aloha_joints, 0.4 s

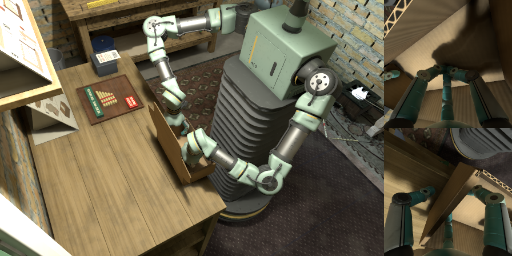R joints 83 27 -118 109 93 -73 20, 417 -116 829, 0 1 -100, 4 100 1, 66, tips 0 -37 146, 36 22 146, -36 22 146. L joints 41 22 -58 102 90 -110 5, 432 38 817, -1 -27 -96, 4 96 -27, 0, tips 0 3 145, 6 -5 146, -5 -5 147. Torso joints 423. Base. Camera 791 547 1860, -36 -49 -79, -86 50 7
[0.707, 0.383, -1.015, 1.776, 1.566, -1.926, 0.087, 0.00, 0.000, 0.003, 0.145, 0.006, -0.005, 0.146, -0.005, -0.005, 0.147, 1.455, 0.480, -2.061, 1.901, 1.623, -1.281, 0.347, 0.46, 0.000, -0.037, 0.146, 0.036, 0.022, 0.146, -0.036, 0.022, 0.146, 0.423, 0.000, 0.000, 0.000]

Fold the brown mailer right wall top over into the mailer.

[0.696, 0.379, -1.018, 1.759, 1.551, -1.920, 0.073, 0.23, 0.000, -0.018, 0.131, -0.024, 0.014, 0.121, 0.024, 0.014, 0.120, 1.454, 0.476, -2.064, 1.894, 1.628, -1.284, 0.344, 0.30, 0.000, -0.031, 0.146, 0.031, 0.018, 0.147, -0.032, 0.019, 0.146, 0.422, 0.000, 0.000, 0.000]
